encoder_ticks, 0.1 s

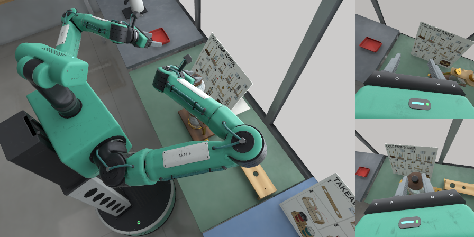R joints 114 37 -98 134 58 -81 -85, 526 -78 433, 76 13 -64, 14 -99 -2, 38. L joints 82 61 -67 139 51 -89 -108, 537 239 414, 77 -1 -64, -2 -100 0, 76. Torso joints 640. Base. Camera 122 -582 1215, 25 43 -87, 79 -61 -8
3350,2464,934,3573,2708,1126,1084,38,2982,2737,1287,3627,2628,1032,815,76,640,0,0,2048

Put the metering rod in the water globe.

3390,2484,970,3590,2774,1110,1068,38,2982,2737,1287,3628,2628,1032,815,76,640,0,0,2048
